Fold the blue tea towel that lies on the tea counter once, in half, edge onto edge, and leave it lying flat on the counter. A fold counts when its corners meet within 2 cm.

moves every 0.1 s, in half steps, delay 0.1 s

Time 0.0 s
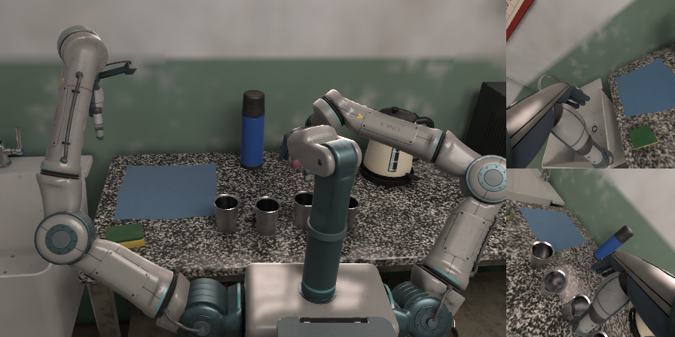C531 R528648504499600500453500588093t515490622i521603619m504605623r487605619l472601598e617618442 L413614484500600500546500411093t515510622i521397619m504395623r487394619l472398598e418637413

hold
Lm500501500
Li498500500m500515501r500508502l500502501
Li496500500m500539494r500536501l501519507
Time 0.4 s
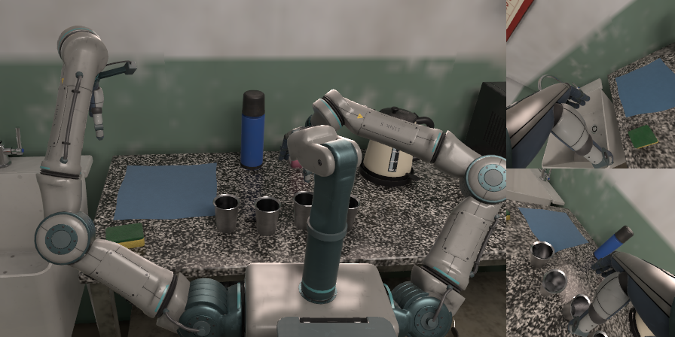C531 R528649504499600500453500588093t515490622i521603619m504605623r487605619l472601598e617618442 L413614484500600500546500411093t515510622i521397619m504396623r487395619l472399598e418637413

Li495500500m501558477r501558485l504543503
Lm502551466r503561464l508560482
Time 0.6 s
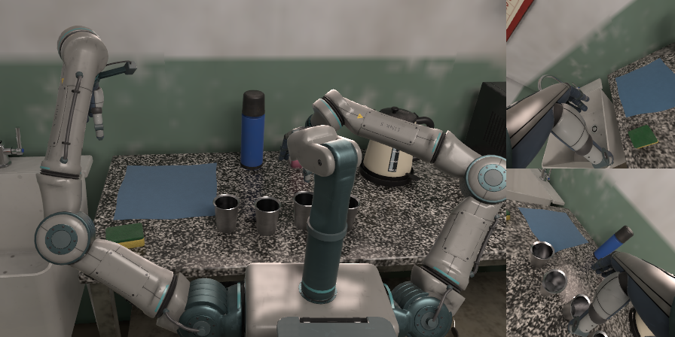C531 R528649504499600500453500588093t515490622i521603619m504605623r487605619l472601598e617618442 L413614484500600500546500411086t515510622i518397619m504422622r487417622l472409603e418637413

Lm502530470r504539462l509549468
Li499500500r503516472l506526473
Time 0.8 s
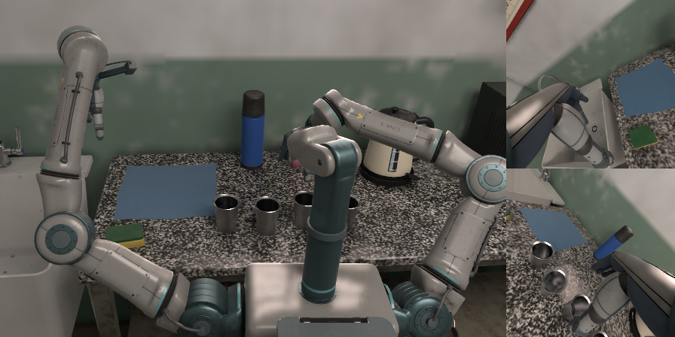C531 R528649504499600500453500588093t515490622i521603619m504605623r487605619l472601598e617618442 L413614484500600500546500411068t515510622i516397619m505458598r490460599l477452596e418637413

Lm501503493
Ll501501494
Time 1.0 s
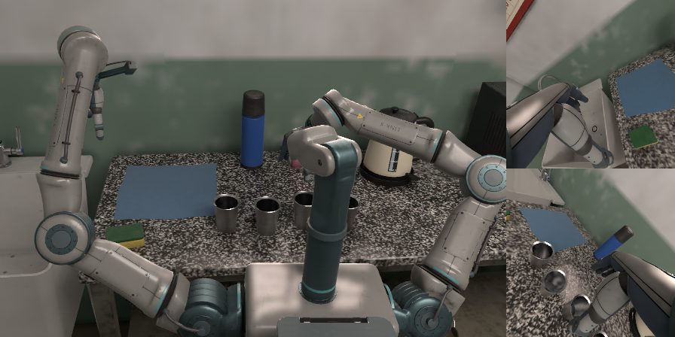C531 R528649504499600500453500588093t515490622i521603619m504605623r487605619l472601598e617618442 L413614484500600500546500411065t515510622i516397619m506463588r491468582l480467576e418637413

Rm500499500 Lr500501498l501501495
Ri498500500m500485501r500493502l500498501 Lr500501498
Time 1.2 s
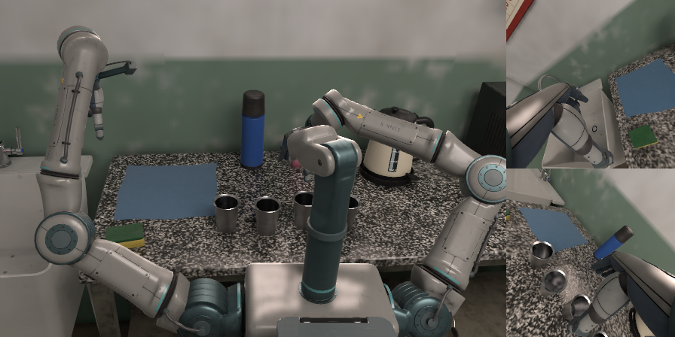C531 R528649504499600500453500588093t515490622i521603619m504605623r487605619l472601598e617618442 L413614484500600500546500411065t515510622i516397619m506463587r491468580l481467574e418637413

Ri496500500m500461494r500464501l501481507
Ri495500500m501442477r501442485l504457503 Lr500500499l501500500
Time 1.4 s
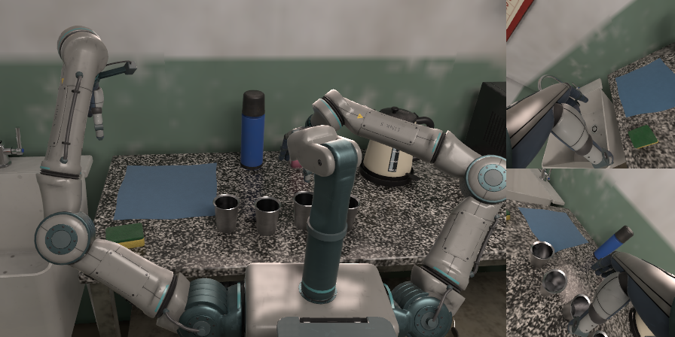C531 R528649504499600500453500588093t515490622i520603619m504596624r487601621l472600599e617618442 L413614484500600500546500411065t515510622i516397619m507464587r491469579l481468571e418637413

Rm502449466r503439464l509440482 Ll501500500
Rm502470470r504461462l509452467
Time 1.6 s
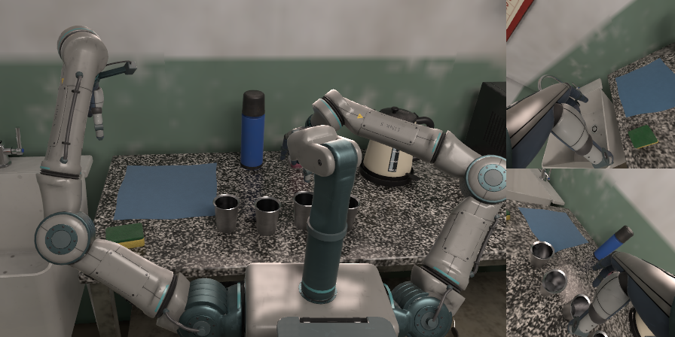C531 R528649504499600500453500588074t515490622i517603619m505556611r487558615l474571605e617618442 L413614484500600500546500411065t515510622i516397619m507464587r491469578l481468571e418637413

Rr503484472l507474470
Rm501497493r501497489l503492483
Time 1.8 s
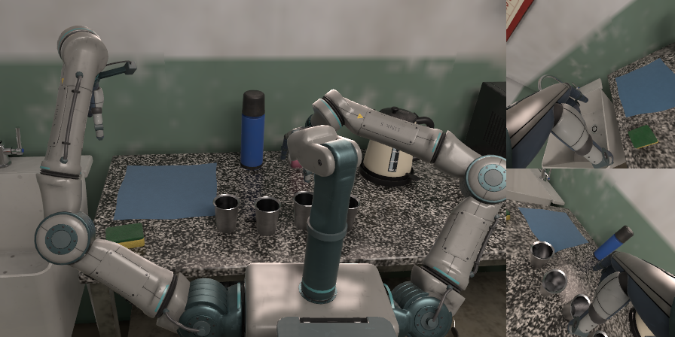C531 R528649504499600500453500588066t515490622i516603619m506538591r491534587l480536581e617618442 L413614484500600500546500411065t515510622i516397619m507464587r491469578l482468571e418637413

Rt500501500i500499500r500499495l502498495 Lt500499500i500501500
R491504505500502502500t500512500i499489503r500499497l501499498 L499508508500502500500t500488500i499511503
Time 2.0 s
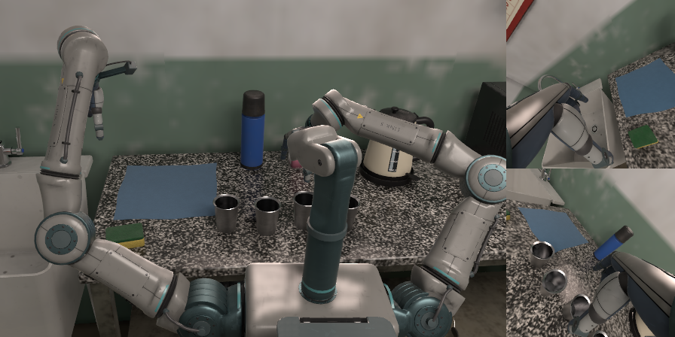C531 R528649504499600500453500588065t515490622i516603619m506537587r491532581l481533572e617618442 L413614484500600500546500411065t515510622i516397619m507464587r491469578l482468571e418637413

R478508514499506506500t500512500i499490503 L498522518500504500500t500488500
R457516525497512512500t500511500 L496542534500508500500t500489500i500508502
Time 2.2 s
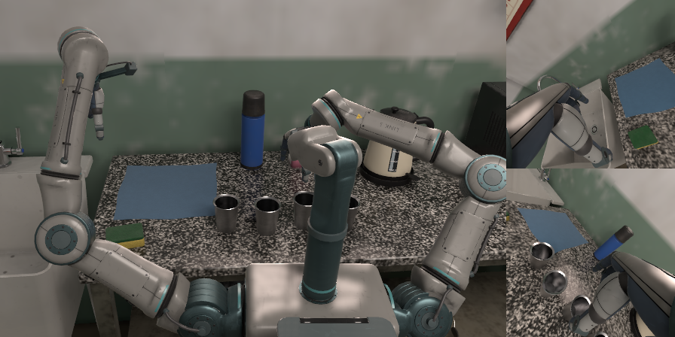C531 R527649504498600500454499589055t515496622i515597620m506537587r491532580l482532571e616618443 L413615485500600500545500411056t515504622i515402620m507464587r491469578l482468571e418637413

R437522537494516517500t500511500i500490502 L496562552498512500500t500489500i500510502
R426526544495518522500t500507500i500494501r500500498l500500499 L495572560498514500500t500493500i500506501r500500499l501500499
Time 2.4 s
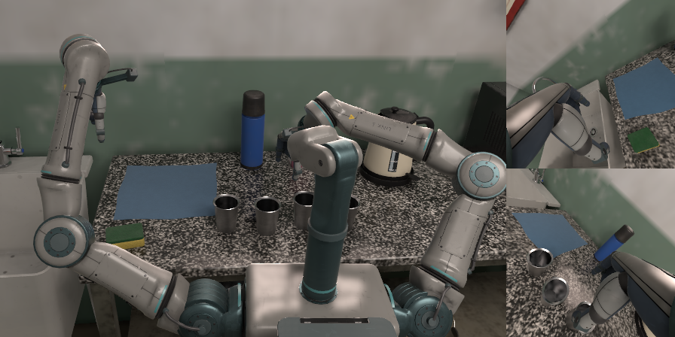C531 R521651507493600498459499591047t515503622i515593621m507537587r491531579l482532571e613618445 L413620489500600500542500409047t515498622i515408622m507464587r491469578l482468571e416640414

R426526544495520522500t501523498i501477501m500498497r500499496l501500497 L495574560500514500500t501478498i501522501m500502496r500501496l501500497
R427526542495520522500t500501500i500497501m499500500r500500499l500501500 L497572558500514500500t500499500i500503501m499500500r500500499l501500500
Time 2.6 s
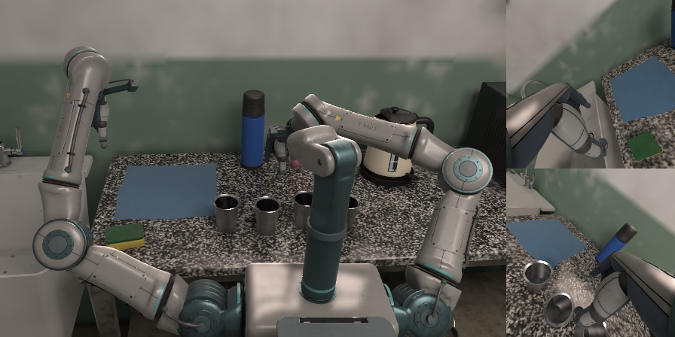C531 R513654512485599497466498594038t515508622i515587623m507536586r491532578l482532570e608619449 L412629496500600499537499407038t515492622i515413623m507464586r492469578l482468570e415644416

R427526542495520522500t500497500m500500501 L497570558500514498500m500500501r500500501l500500501
R427526542495518522500t499492500 L495570558500514498500t499507500
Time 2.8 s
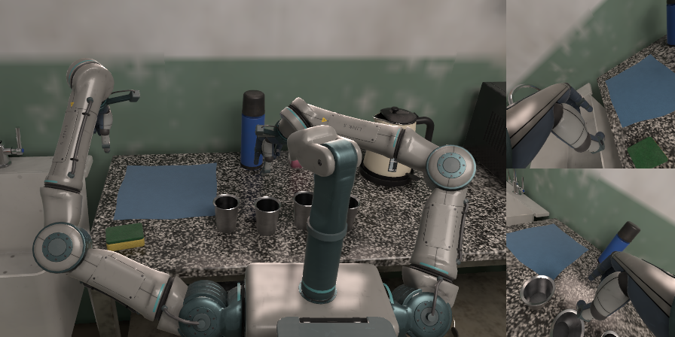C531 R504657517477597496473498596027t515515622i516579623m506536585r491531577l482532569e602620454 L412636502500600498532499405028t515485622i515421623m506464585r492469577l482468569e413647417

R427526542495518522500 L495572558500514500500
R427526542497520522500 L497572558500514500500
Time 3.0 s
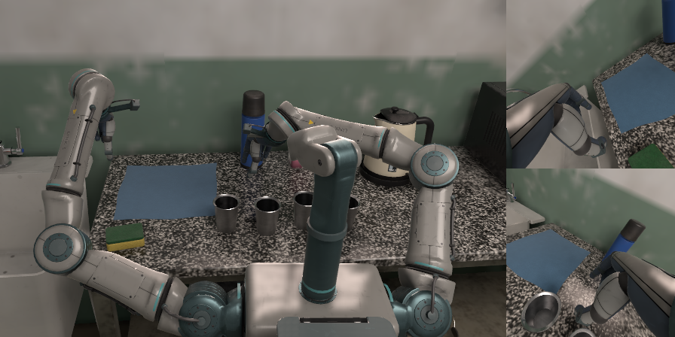C531 R496659521469595495480498598035t515510622i515584623m506536587r491532578l482533570e595621458 L411644508500600498527498404035t515490622i515416623m507464587r492469578l482468570e413650418

R429526542497520522500 L495570558502514500500i500499500
R429526542495520522500 L495570558502514500500
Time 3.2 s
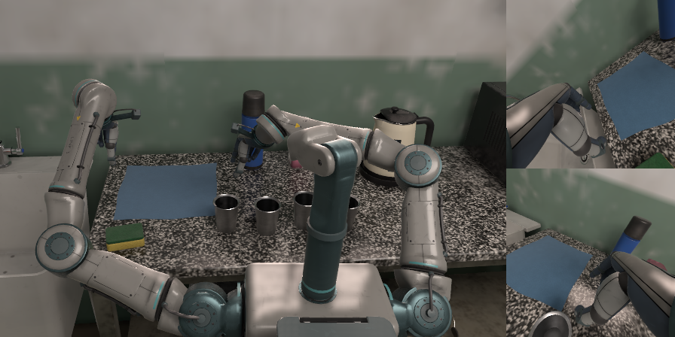C531 R488662526461592497488499599035t515510622i515585623m507536587r491532578l482533570e589624461 L411652515500600498522498402035t515490622i515416623m507464587r492469578l482468570e412652420

R429526542495520522500 L495570558500514498500e501516522
R437524535498516518500 L496560548500512498500
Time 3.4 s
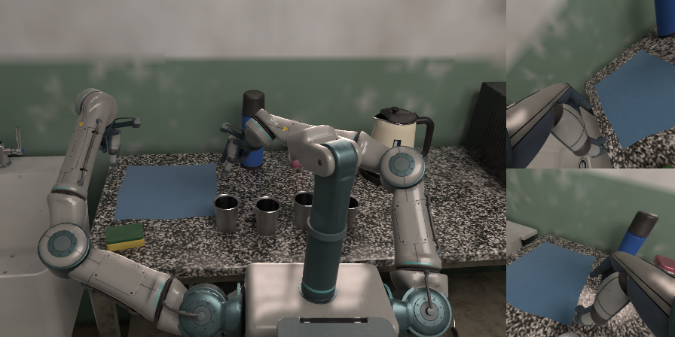C531 R480665530454589498495500600035t515510622i515585623m507536587r491532578l482533570e582627464 L410660521500600498516498401035t515490622i515415623m507464587r492469578l482468570e412653422

R457516523499512512500 L498542532
R480506512499506508500 L500518516502504500500
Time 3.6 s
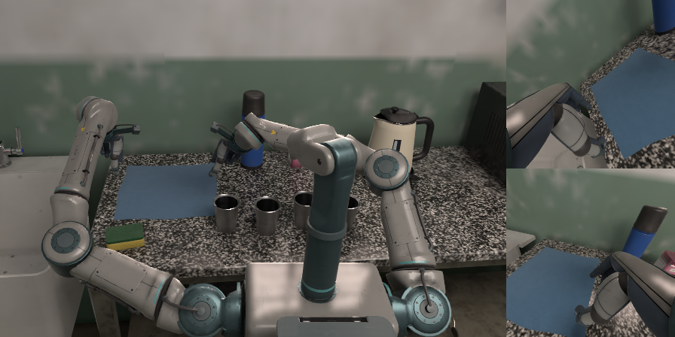C531 R473668534449586499500502600035t515510622i515585623m507536587r491532578l482533570e575630466 L409666526500600498512498401035t515490622i515415623m507464587r492469578l482468570e413655424

R496500503 L502504504
hold
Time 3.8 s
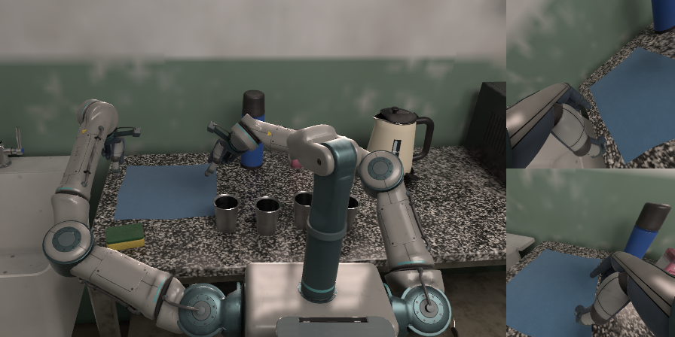C531 R471668535447585499502502600035t515510622i515585623m507536587r491532578l482533570e572631466 L409668527500600498511498401035t515490622i515415623m507464587r492469578l482468570e413655425

R500500500 L500500500
hold
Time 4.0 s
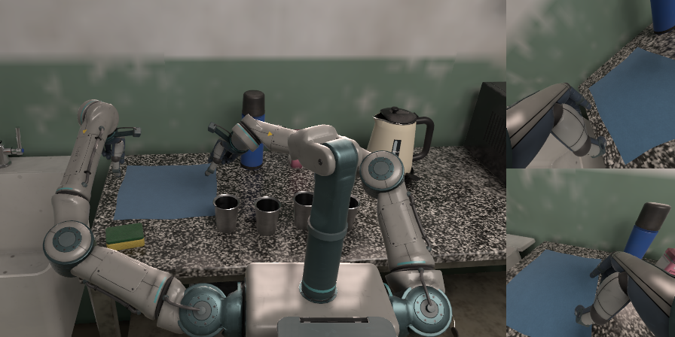C531 R471668535447585500502502600035t515510622i515585623m507536587r491532578l482533570e572631466 L410668527500600499511499401035t515490622i515415623m507464587r492469578l482468570e413655425

R499508508 L499508508
R500520518 L500520518
